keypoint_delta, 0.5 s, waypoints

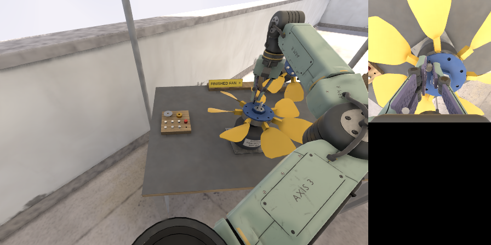R 297 337 518, -1 100 0, 86 0 -51, 10. Base. Camera 559, 0 69 73, 100 0 0

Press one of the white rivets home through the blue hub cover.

R499506500509499495492499505 B500500500
